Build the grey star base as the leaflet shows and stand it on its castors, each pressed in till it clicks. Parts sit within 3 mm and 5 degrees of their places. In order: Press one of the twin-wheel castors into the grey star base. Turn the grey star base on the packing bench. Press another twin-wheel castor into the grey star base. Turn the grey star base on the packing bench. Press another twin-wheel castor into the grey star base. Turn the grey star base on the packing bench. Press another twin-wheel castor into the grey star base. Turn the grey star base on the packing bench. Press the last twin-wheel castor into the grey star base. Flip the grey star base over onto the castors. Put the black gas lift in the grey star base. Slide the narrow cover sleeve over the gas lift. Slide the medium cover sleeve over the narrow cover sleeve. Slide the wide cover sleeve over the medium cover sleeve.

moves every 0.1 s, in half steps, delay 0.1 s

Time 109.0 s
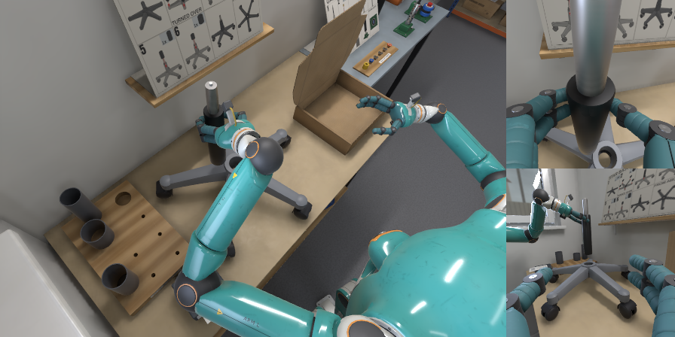C560 R597668397402491481481500598095t500443646i512555647m488555647e703694355 L485643370455545577586500551042t500529645i512470647m488470646e479661275

L542520506502502499500e511516515
L528528504e507518508
L522522504e506514506
L513510500e503506503
hold
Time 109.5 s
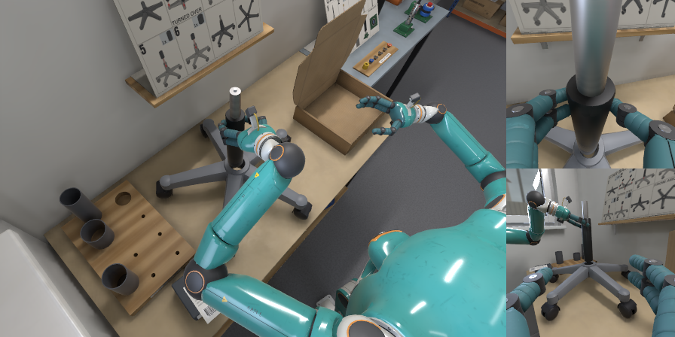C560 R597669397402491481481501598095t500443646i512555647m488555647e703694355 L497650372456546577587500549042t500529645i512470647m488470646e482665280

hold
hold
hold
L502496499
L504498501499500503500
L507500502
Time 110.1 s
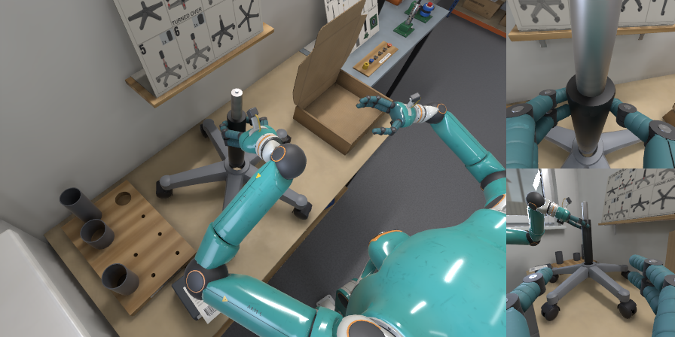C560 R597668397402491481481501598095t500443646i512555647m488555647e703694355 L497651373456546577587500549042t500529645i512470647m488470646e482665280

L507502502498500501500
L506506500
L504510499
L501516497
L501524497
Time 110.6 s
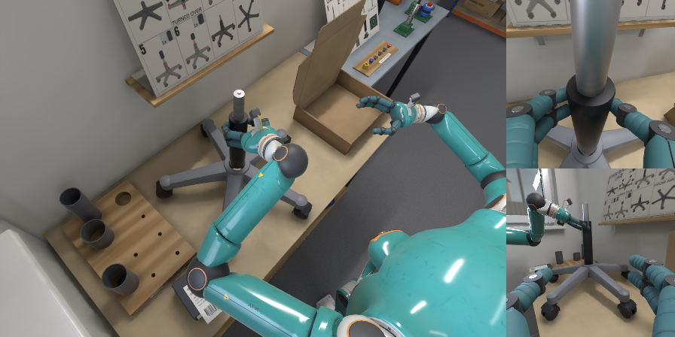C560 R597669397402491481481501598095t500443646i512555647m488555647e703694355 L498653373456547577587501549042t500529645i512470647m488470646e483666281

L501534497
L501538497
L501536497e499518484
L501528497e498512486
L501520497e499512490
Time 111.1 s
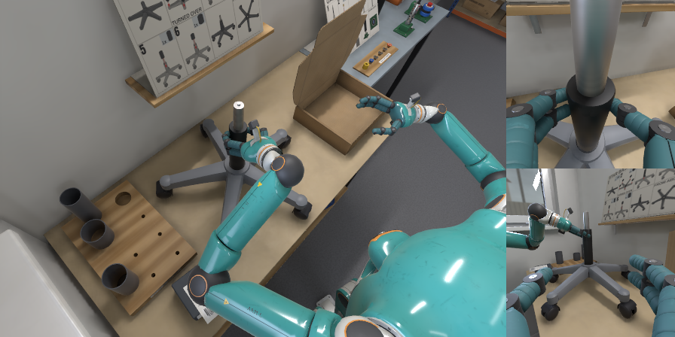C560 R597668397402491481481501598095t500443646i512555647m488555647e703694355 L498663373456547577587501549042t500529645i512470647m488470646e483672277

L502516499e500510494
hold
hold
hold
hold
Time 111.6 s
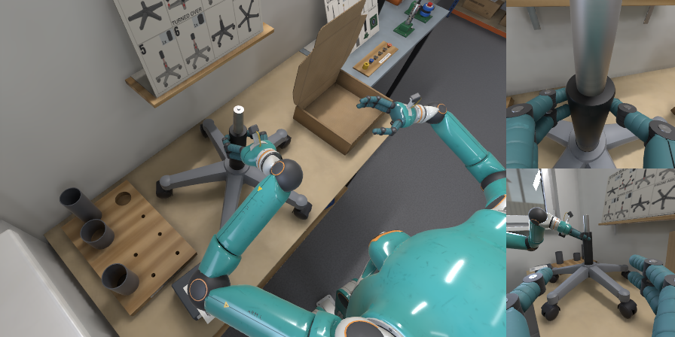C560 R597669397402491481481501598095t500443646i512555647m488555647e702694354 L498666373456546577587501549042t500529645i512470647m488470646e483674276

L500508500t500482494i500516496m500516496
L501506502t500501500i500501500m500501500
L501504502498498501500t500501500i500499500m500499500
L501502502t500502500i500497500m500497500
L500500500499498498500t500503500i500497500m500497500
L503496497499498498500t500508500i500492500m500493500
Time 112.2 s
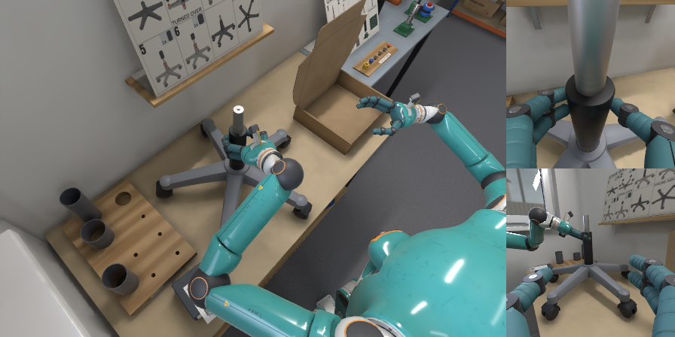C560 R597669397402491481481501598095t500443646i512555647m488555647e702694354 L498666373455546576587501550048t500532645i512467647m488467646e483674277

L512490479t500516501i500484500m500483500
L521486460t500516501i500485500m500485500
L520488437500498500500m500490500
L511492421500494500500e484496467
L478506417500490500500e475500439
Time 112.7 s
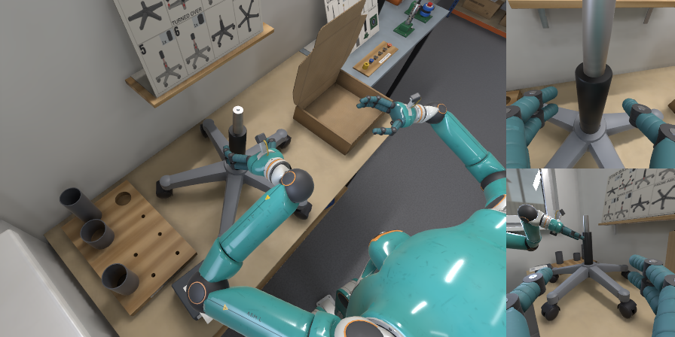C560 R597669397402491481481500598095t500443646i512555647m488555647e703694354 L502663362454546576586501552081t500549646i512451647m488451647e482674275

L442518420500488500500e473506408
L412526433500486500500e475506393
L397528450500486500500e484500394
L392528462500486500500e491498404
L388524470500486500500e495492416
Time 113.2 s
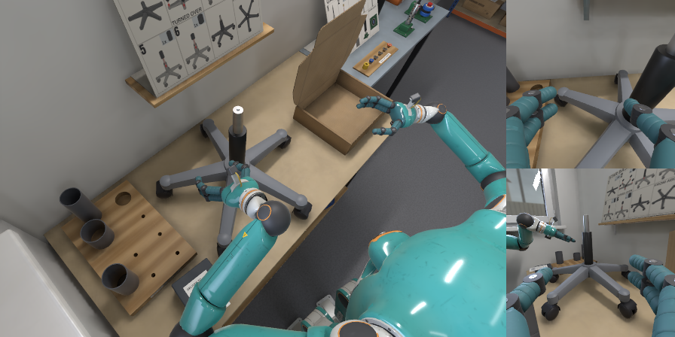C560 R597668397402491481481500598095t500443646i512555647m488555647e703694355 L481669344445546570579501561082t500550646i512450647m488451647e476675250

L387526474500486500500e500492431
L384524477501486502500e503492442
L385524479501486502500e503494455
L385526479500486500500e502496466
L387526481502488499500e503498476
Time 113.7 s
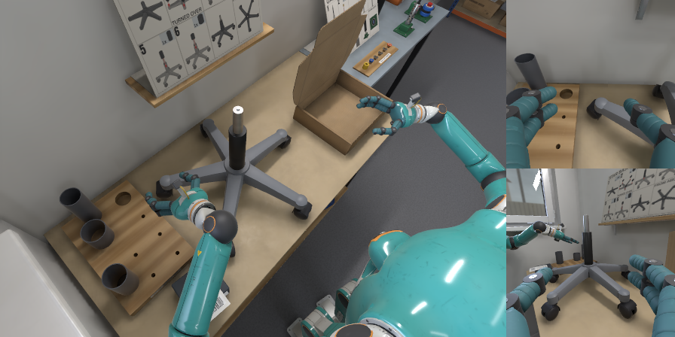C560 R597669397402491481481501598095t500443646i512555647m488555647e703694354 L449676338437546562570501571082t500550646i512450647m488451647e476673232

L388522482503488501500e502498487
L387524481501486502500e501500497
L393524481500488500500e499502504
L401524485500490500500e499504511
L410524486501490502500e499506517
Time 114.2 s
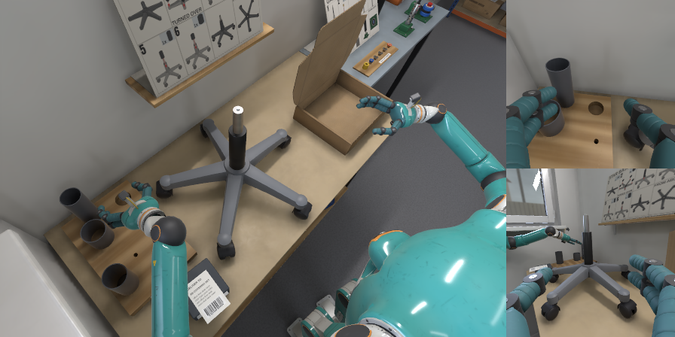C560 R597669397402491481481501598095t500443646i512555647m488555647e703694354 L418683332430546555562500579082t500550646i512450647m488451647e476672229

L419522488501490502500e500504519
L427526487500492500500
L442520489500494500500
L460514493500494500500
L480506496
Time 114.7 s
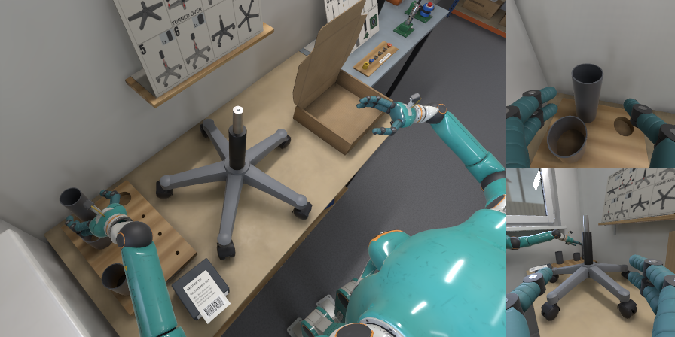C560 R597668397402491481481500598095t500443646i512555647m488555647e702694354 L398689329426546549556500583082t500550646i512450647m488451647e476673234

hold
hold
L500500500
L497502503t500494500i500504500m500504500
L483512514m500505500
L469524522i500504500m500505500
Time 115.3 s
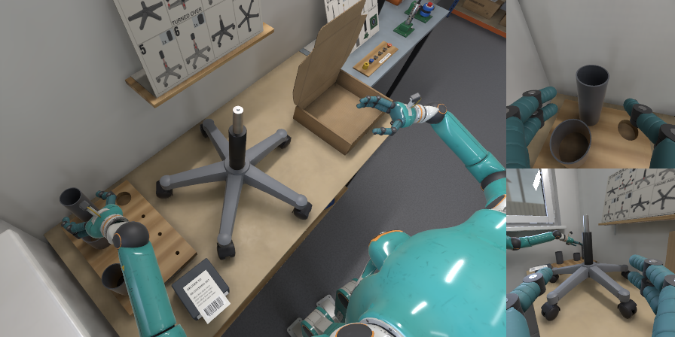C560 R597668397402491481481500598095t500443646i512555647m488555647e702694354 L396689329426546549555500584081t500549646i512451647m488451647e476674236

L463530528500502500500i500505500m500505500
L459528530m500505500
L462522526t500499500i500505500m500505500
L471516522t500496500i500505500m500505500
L485510511t500496500i500505500m500505500
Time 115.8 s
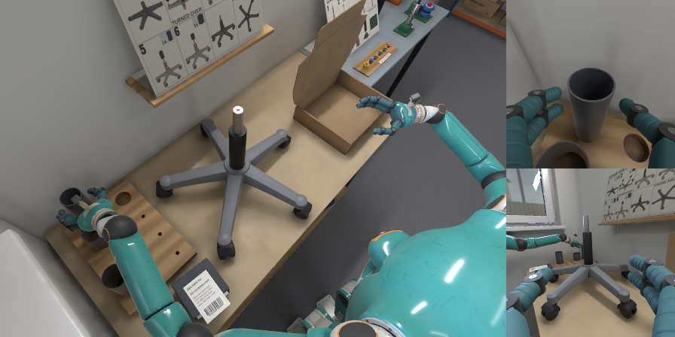C560 R597668397402491481481501598095t500443646i512555647m488555647e702694354 L385697337426546549556500583068t500544646i512458647m488459647e476675251

Lt500495500i500505500m500505500
Lt500495500i500505500m500505500
Lt500495500i500505500m500505500
Lt500495500i500505500m500505500
Lt500495500i500505500m500505500
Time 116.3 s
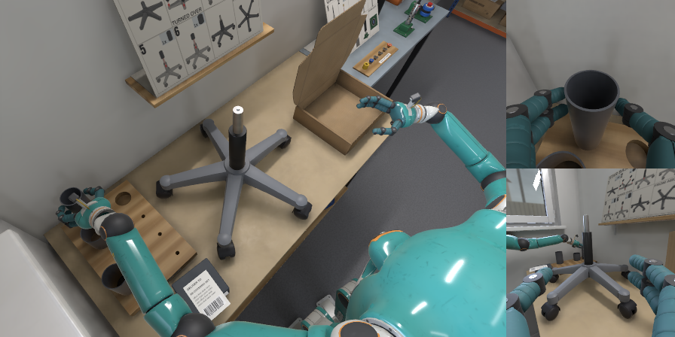C560 R597668397402491481481500598095t500443646i512555647m488555647e702694354 L384698337426546549555500583055t500537646i512465647m488465647e476675252

Lt500499500i500501500m500501500
Lt500493499i500505499m500505499
L498496501t500487497i500509498m500509498
L491476499t500483496i500512497m500512497
L484450497e489468499
L481424493t500483496i500513497m500513497e485456500
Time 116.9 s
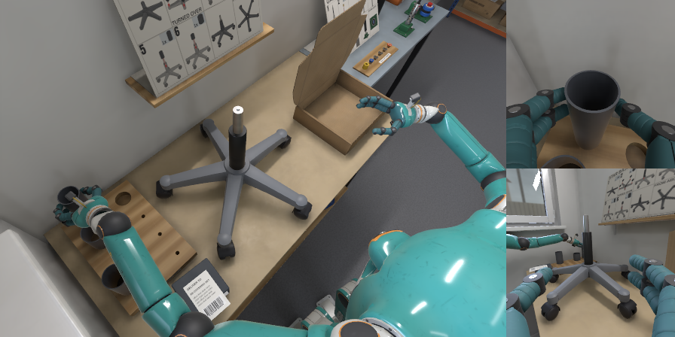C560 R597668397402491481481501598095t500443646i512555647m488555647e702694354 L383694337426546549555500583050t500535645i512467646m488467646e476674252

L486406496500502500500e488452502
L514396504500504500500i500512498e491456490
L544400514500508500500e492464480
L569410520500510500500e492472475
L584418526500512500500
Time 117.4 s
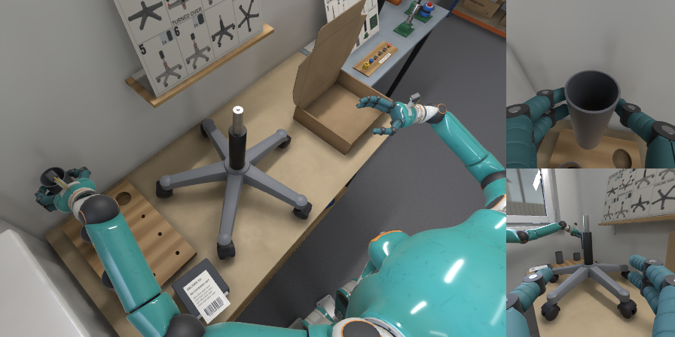C560 R597668397402491481481500598095t500443646i512555647m488555647e703694355 L387668338428545552559500581050t500535645i512467646m488468646e473663250

L589422529500512500500
L591420530502512499500
L590422528500512500500
L590424528499512498500e497468511
L590422528499512498500e499466517
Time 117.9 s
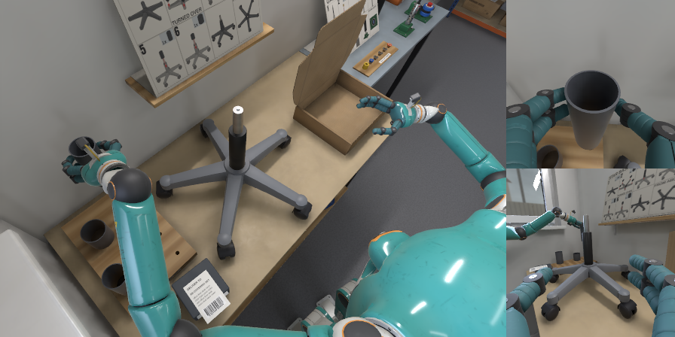C560 R597668397402491481481500598095t500443646i512555647m488555647e703694355 L413647346434545560567500574050t500535645i512467646m488468646e472656248

L590422528500512500500e499468525
L589422529500512500500e502468533
L591422530499512498500e504466541
L590418528500512500500e507460544
L590424528500512500500
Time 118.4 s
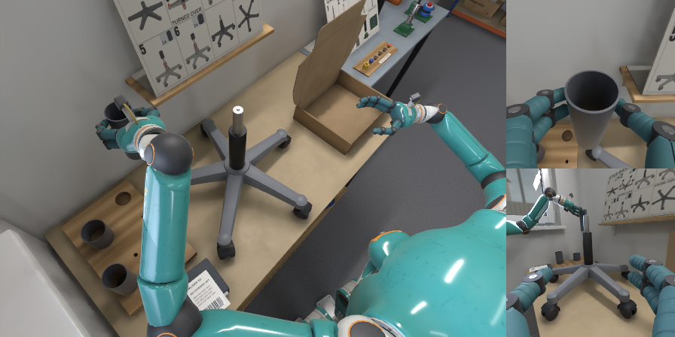C560 R597668397402491481481500598095t500443646i512555647m488555647e703694355 L438625354441545567575500566050t500535645i512467646m488468646e472647256

L590422528500512500500
L590426528500512500500
L593430530500512500500
L593440530500510500500
L597452531500510500500e526460551
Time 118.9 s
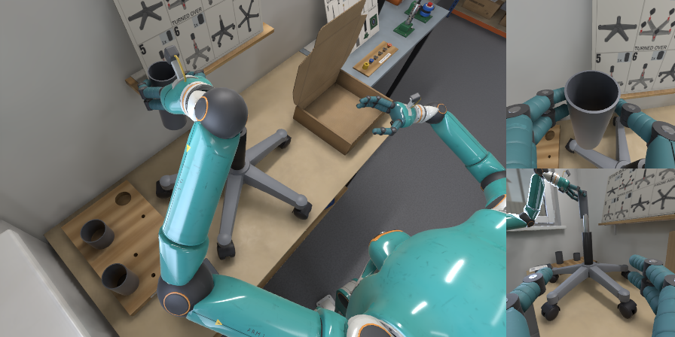C560 R597668397402491481481501598095t500443646i512555647m488555647e702694354 L464605362449545573582500557050t500535645i512467646m488468646e476635271

L597468531500510500500e527464548
L597482531500508500500e527476546
L593498530499508498500
L583518525500508500500
L567536521
